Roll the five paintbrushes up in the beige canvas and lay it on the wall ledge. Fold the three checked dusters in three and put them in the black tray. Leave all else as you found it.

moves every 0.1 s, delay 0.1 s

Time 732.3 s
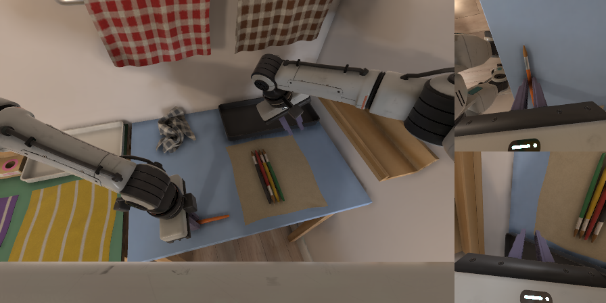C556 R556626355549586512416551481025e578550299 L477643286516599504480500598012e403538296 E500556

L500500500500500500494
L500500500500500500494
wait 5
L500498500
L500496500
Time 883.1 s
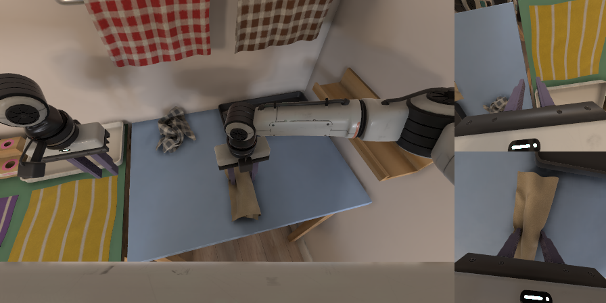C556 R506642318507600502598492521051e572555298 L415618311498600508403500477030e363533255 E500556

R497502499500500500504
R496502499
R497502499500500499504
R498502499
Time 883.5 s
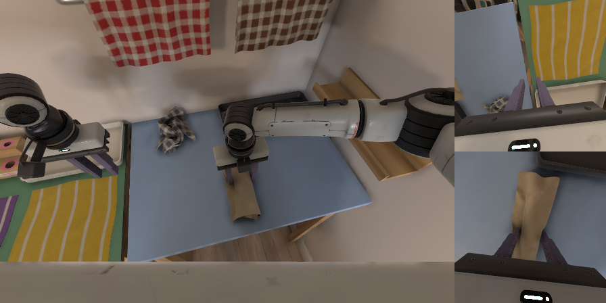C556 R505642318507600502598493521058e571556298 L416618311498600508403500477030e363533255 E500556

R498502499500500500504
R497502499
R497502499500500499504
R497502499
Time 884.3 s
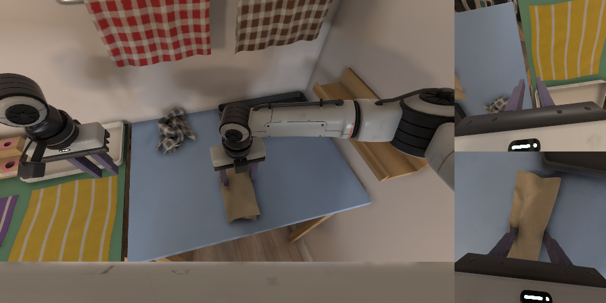C556 R503642317506600502598493521072e570556298 L416618311498600508403500477030e363533255 E500556

R498501499
hold
R500502500
hold
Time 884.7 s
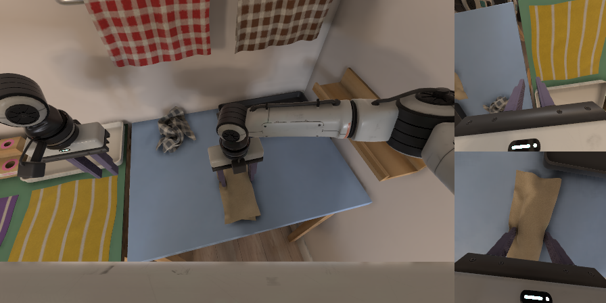C556 R502642317507600502598493521076e568556299 L416618311498600508403500477030e363533255 E500556

hold
hold
hold
hold
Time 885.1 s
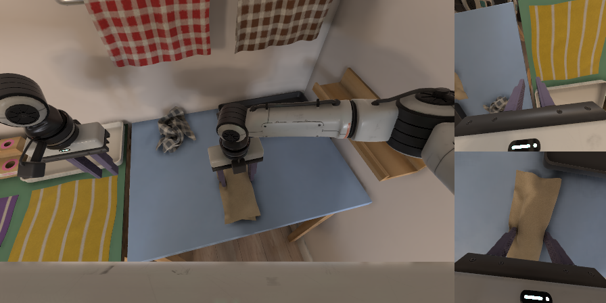C556 R502642317507600502598493521076e568556299 L416618311498600508403500477030e363533255 E500556

hold
hold
hold
hold
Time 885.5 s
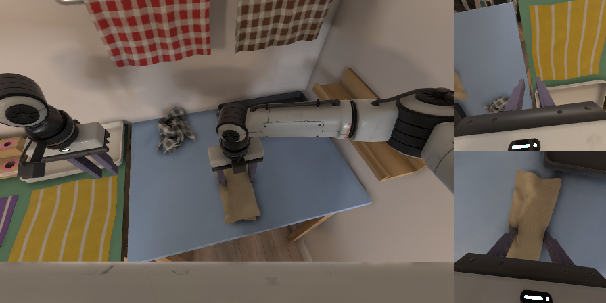C556 R502642317507600502598493521076e568556299 L416618311498600508403500477030e363533255 E500556

hold
hold
hold
hold
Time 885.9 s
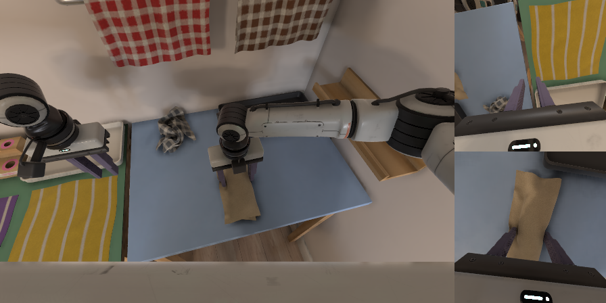C556 R502642317507600502598493521076e568556299 L416618311498600508403500477030e363533255 E500556

hold
hold
hold
hold
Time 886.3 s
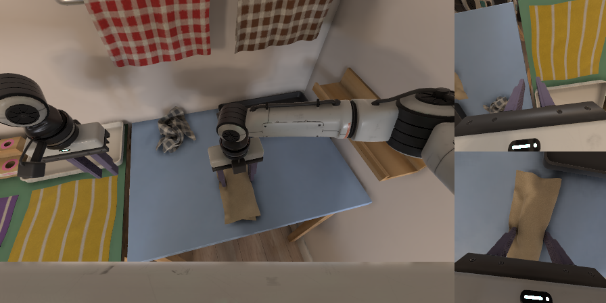C556 R502642317507600502598493521076e568556299 L416618311498600508403500477030e363533255 E500556

hold
hold
hold
hold
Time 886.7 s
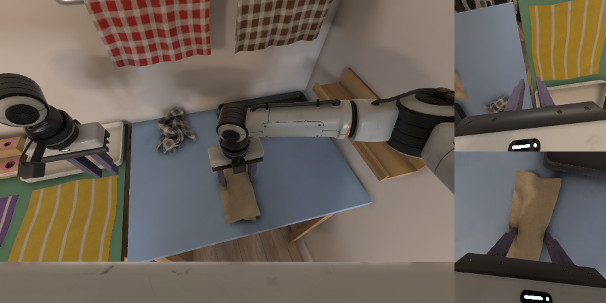C556 R502642317507600502598493521076e568556299 L416618311498600508403500477030e363533255 E500556

hold
R500501500500500500503
R499501500
R498501499500499500506
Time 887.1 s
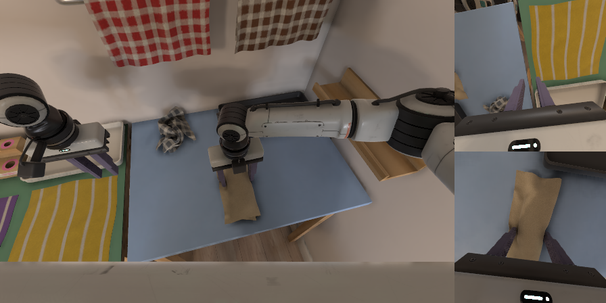C556 R502642317507600502598493521076e569556299 L416618311498600508403500477030e363533255 E500556

R497501499
R497501499500500499504
R497501499
R497502500500500500503
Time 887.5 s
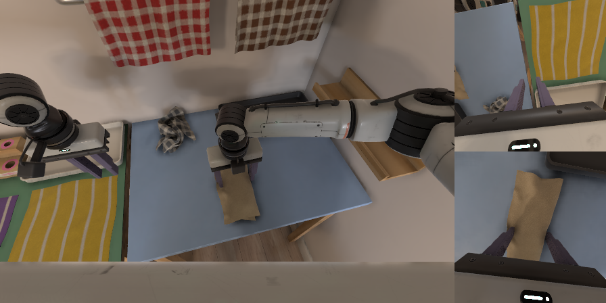C556 R501642317507600502597493521085e568556299 L416618311498600508403500477030e363533255 E500556

R497502500
R498501499500500499504
R497501499500500499500
R497502499500500500503
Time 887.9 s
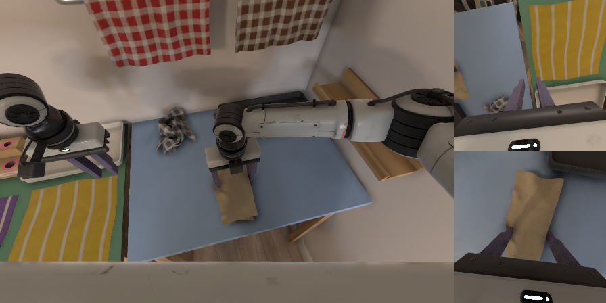C556 R500642316507600502597493521092e567556299 L415618311498600508403500477030e363533255 E500556

R497502499
R498501499500500499504
R498501499
R498501500500500499503
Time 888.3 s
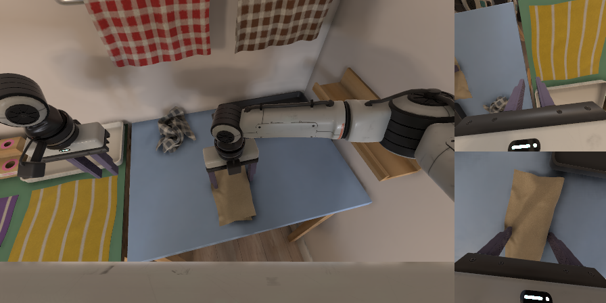C556 R499642316506600502598494521098e566556299 L415618311498600508403500477030e363533255 E500556

R497501500
R497502499500500499504
R497502499
R498501499500500500503
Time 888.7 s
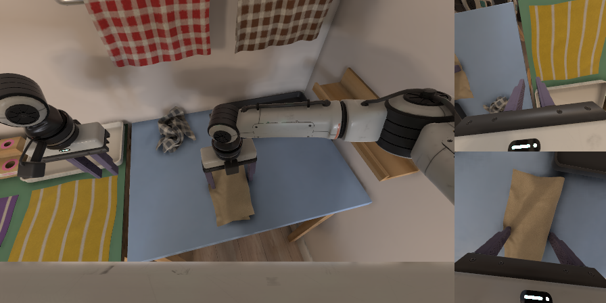C556 R498642316507600501597493521105e564557299 L416618311498600508403500477030e363533255 E500556

R498501499
R498501499500500499504
R497501499
R497502499500500499503
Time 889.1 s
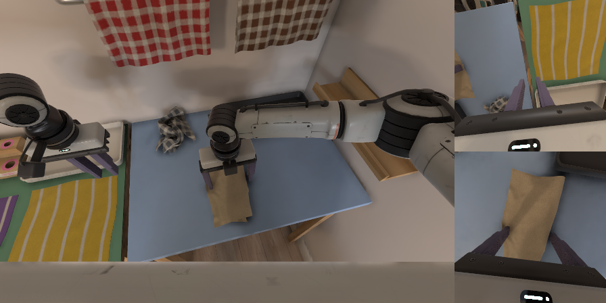C556 R502643316506600501598494519111e568557299 L421619313498600508402500479030e367534258 E500556

R498502499
R498502499
hold
hold
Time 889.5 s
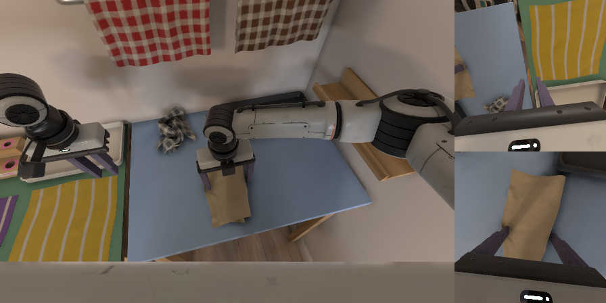C556 R495642315506600501597493521114e563557299 L416618311498600508403500477030e363533255 E500556

hold
R500501500 L501500500500501500500
R500500500 L502500499500503499500
R500497500 L503500498501505498500
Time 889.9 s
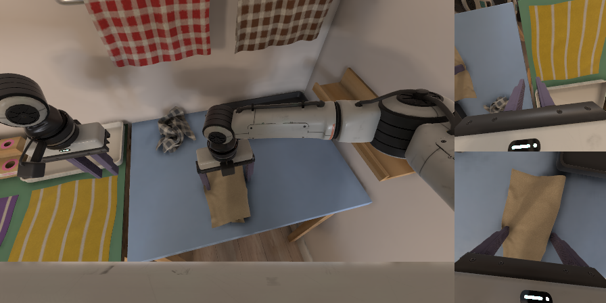C556 R495642315507600501597493521114e562557299 L416618310498600508402500478030e363533255 E500556

R500495500 L504500497501506498500
R500494500 L506500497501509497500
R501494501500500501497 L508500497501511496500
R503494502500501502500 L509500498502512496500
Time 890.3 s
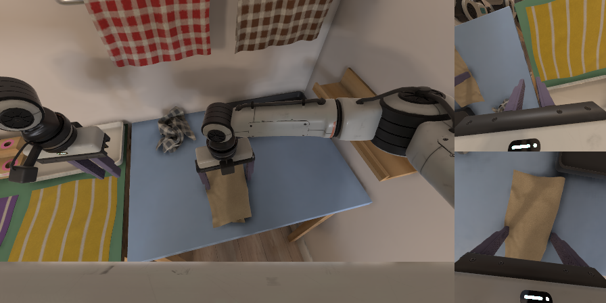C556 R501640316507600501598493519114e567557299 L423619311504599510400504492030e366534256 E500556

R505496501500502502500 L511500498502513496500
R506497501500502502497 L512500498502514496500
R506498502500502502500 L511500499502515496500
R506499502499502503497 L512500499503515495500
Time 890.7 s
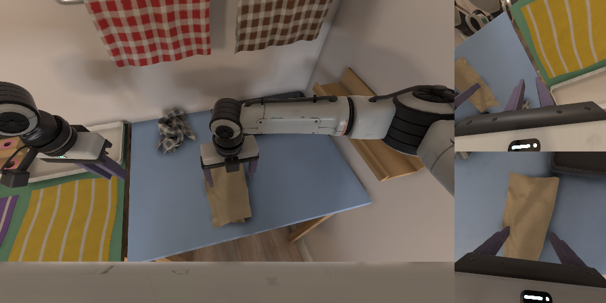C556 R503639316504600501598496517109e571556299 L428619310512599511401510513030e366535254 E500556

R505500502499502502500 L513501499503514495500
R504501501500501501497 L514501499503514496500
R502503500500501501500 L515501500504514496500
R501504500500500501497 L516502500505513496500
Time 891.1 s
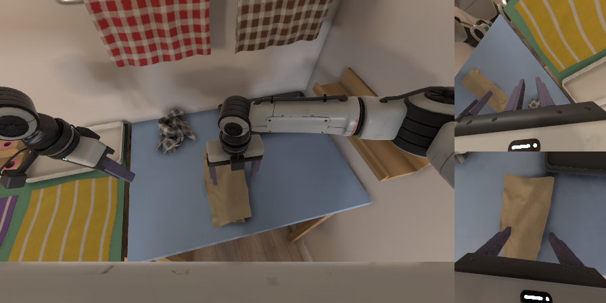C556 R505639317501600501599499515103e575556298 L434619310521597512408516535030e365536253 E500556

R500504500500500500500 L516503499505513496500
R500505500500500500497 L516502499504513496500
R500505500 L516502500504513495500
R501505500500500500497 L516502500505513495500
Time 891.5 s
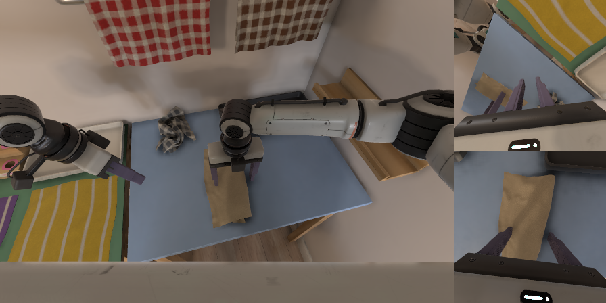C556 R505641317500600500599500515097e575557297 L441620310530595513418518554030e366537254 E500556

R500504500 L516502499505513496500
R500504500500500500497 L517502499504512496500e501499505
R500504500 L516504500504511496506
R500503500500500500497 L516504501505510497500
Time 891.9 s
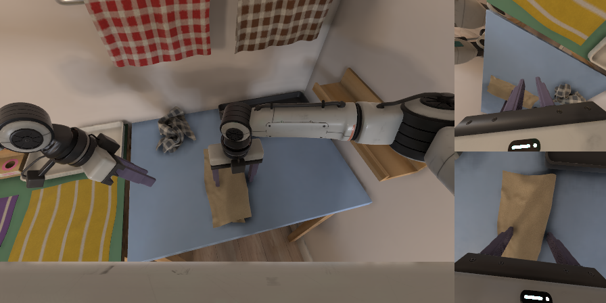C556 R505643317500600500599500515091e575558297 L448621310538591513431519570030e366537255 E500556

L516505501504509498513
R500500500500500500497 L515505501504508498500
L514506502504507498506
R500500500500500500497 L515506502504506498500
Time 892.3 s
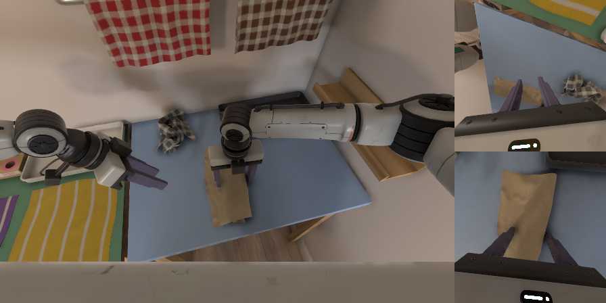C556 R505643317500600500599500515085e575558297 L455624310543589514442516580049e368539259 E500556

L515506502504506498507
R500500500500500500497 L515506502505506498500
L515506501504506498506
R500500500500500500497 L515506501504507498500
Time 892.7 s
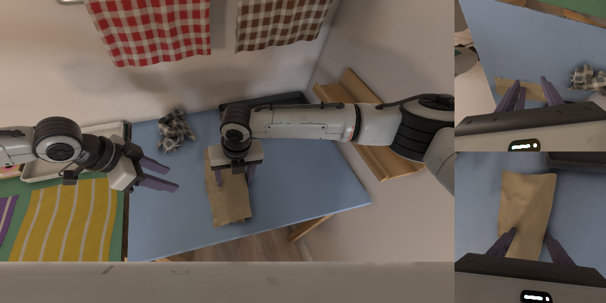C556 R505643317500600500599500515079e575558297 L462627311547587515450512586062e370541263 E500556

L515506502504507498507
R500500500500500500497 L515507502504506498500e507503511
L515506502504506498506
R500500500500500500497 L515505502504507498500
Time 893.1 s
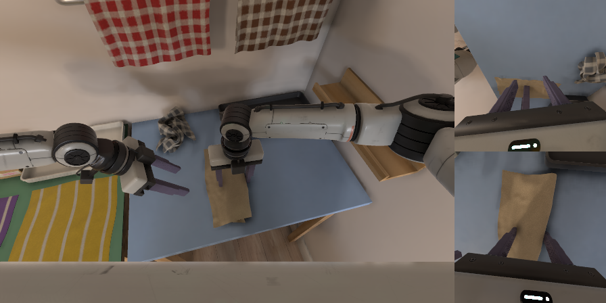C556 R505643317500600500599500515073e575558297 L469629311551584515460508591075e373543267 E500556

L515506502504507498507
R499500500500500500497 L515506502505506498500
L515506502505506498506
R500500500500500500497 L515506502504506498500
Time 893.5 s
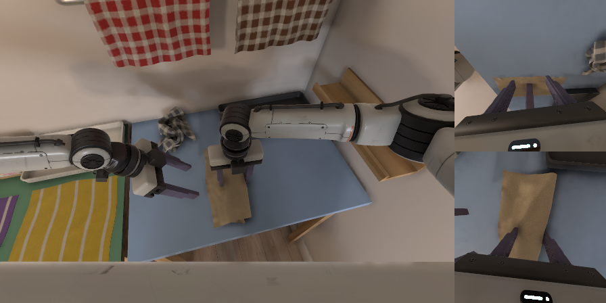C556 R505643317500600500599499515067e575558297 L475632312555582515470503595088e376546271 E500556

L514506502504506498507
R500500500500500500497 L513506501504506498500
L511505502503505499500
R500500500500500500497 L508503501502504499500
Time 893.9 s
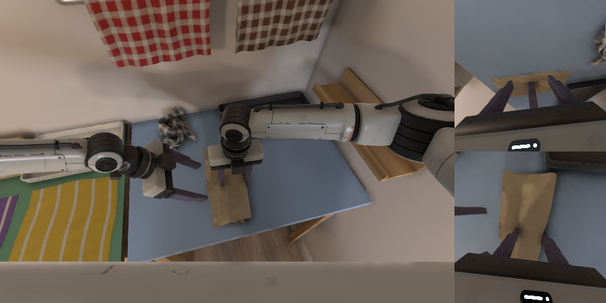C556 R505643317501600500599499515061e575558297 L481635313559579514479498598095e379549275 E500556

L505502501
R500500500500500500497 L502501500
hold
R500500500500500500497
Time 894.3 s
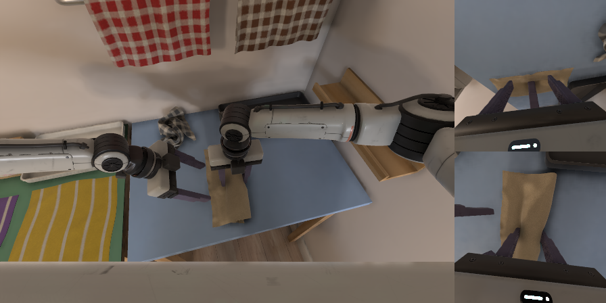C556 R505643317501600500599499515056e575558297 L483635313560579514481497598095e381550276 E500556

hold
R500500500500500500497
hold
R500500500500500500497
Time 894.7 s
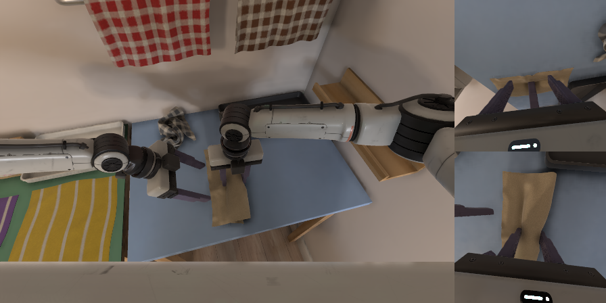C556 R505643317501600500599499515050e575558297 L483635313560579514481497598095e381550276 E500556

hold
R500500500500500500496 L501500500
L503501501
R500500500500500500496 L505503501
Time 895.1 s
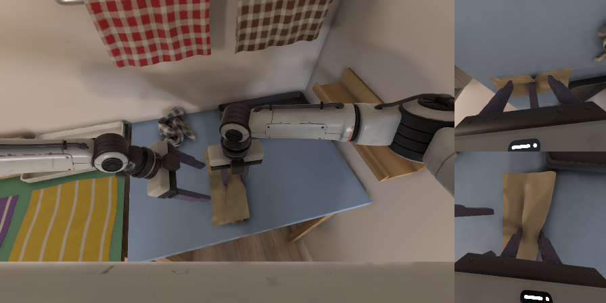C556 R505643317501600500599499515043e575558297 L484635313560579514481497598095e381550276 E500556

L507503502
L509504502501500500500
R500499500500500500497 L510505502
L510505503
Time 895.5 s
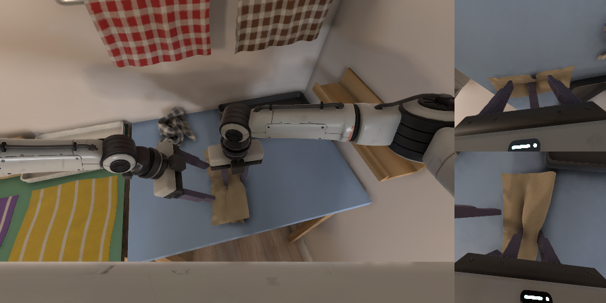C556 R505643317501600500599499515038e575558297 L487637314560579514481497598095e383551278 E500556

L510504503
L509504502
R500500500499501501500 L508504502
L505505502
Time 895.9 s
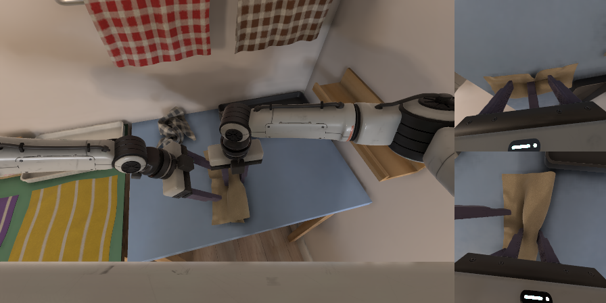C556 R505643317500600500599500514037e575558297 L491639315560579514481497598095e387554281 E500556

R500500500500500500500 L504504501500501500500e505500505
L502503500e504499504
L501503500
hold
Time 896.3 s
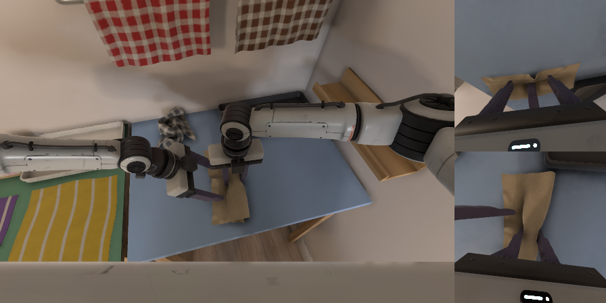C556 R505643317500600500599500514037e575558297 L493641315560579514482497598095e389554283 E500556

hold
L500500500
hold
hold
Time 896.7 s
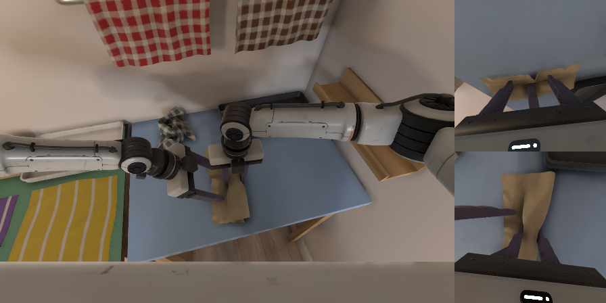C556 R505643317500600500599500514037e575558297 L493641315560579514482496598095e389555283 E500556

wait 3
R500500500500500500503
R500499500 L501501501499500500500
R500499500500500500504 L501501501498501500500
hold
L500501500498501500500
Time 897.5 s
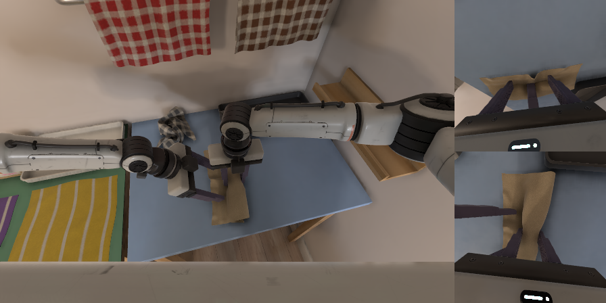C556 R505643317500600500599500514041e575558297 L493641315560579512483498598095e390554284 E500556

hold
hold
hold
hold
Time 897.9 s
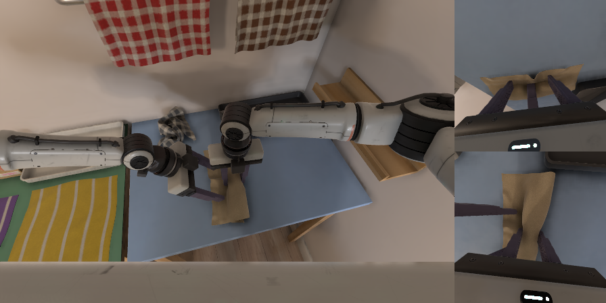C556 R505643317500600500599500514041e575558297 L493642315560579510483500599095e390554284 E500556

hold
hold
L500501500
L500502500
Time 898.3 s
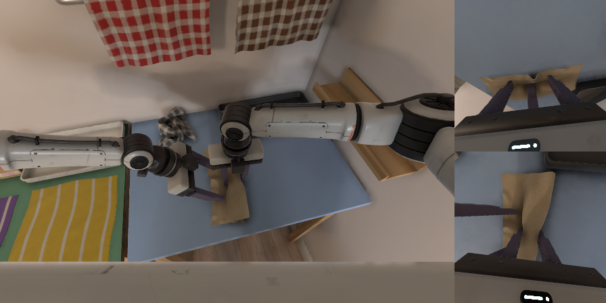C556 R505643317500600500599500514041e575558297 L493642315560579510483500599095e390554284 E500556

L500503500
L500504500
L499504500500501500500
L499504500
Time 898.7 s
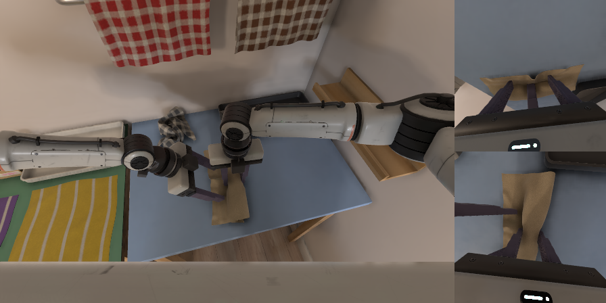C556 R500642316500600500599500516041e570558298 L488641315560579512482500598095e386554281 E500556

hold
hold
L499503500
L497503500
L496504500
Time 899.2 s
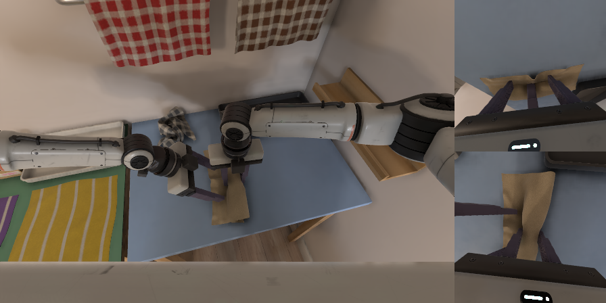C556 R500642316500600500599500516041e570558298 L488641315561579511482500598095e386554281 E500556

L495504499
L494504499
L495504499
L495504499
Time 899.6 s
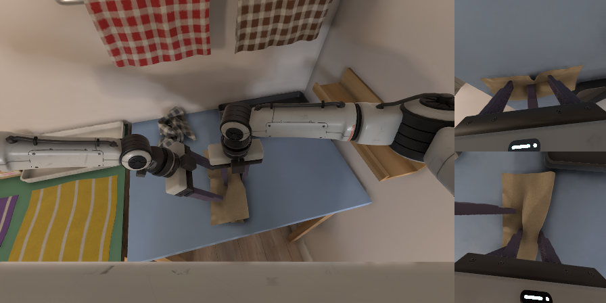C556 R500642316500600500599500516041e570558298 L487641315561578511482500598095e385553281 E500556

L494504498
L494503498
L495504499
L495504499
